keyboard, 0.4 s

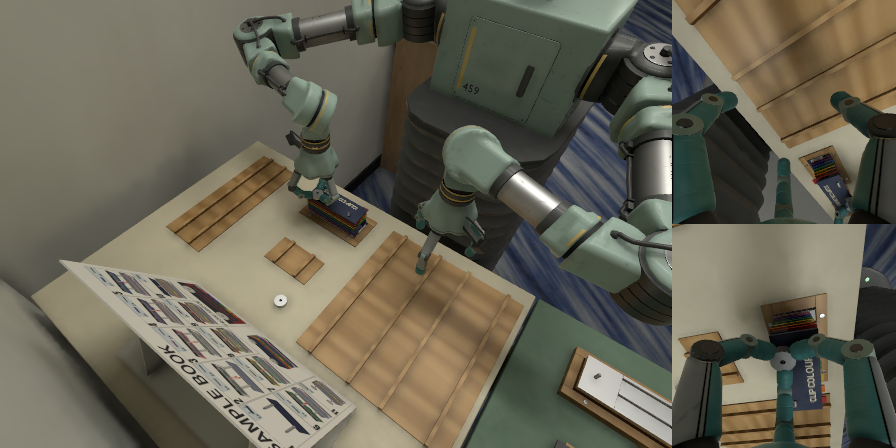R -37 648 617, 0 100 -1, 98 0 19, 19, tips 0 -18 131, 15 7 132, -15 10 132. L 205 606 442, 0 100 0, -62 0 -79, 110, tips 0 63 147, 55 -31 147, -55 -32 147. Base. Camera 708, 1 77 64, 100 -1 0

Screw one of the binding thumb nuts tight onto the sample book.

R> f1 e48 x15
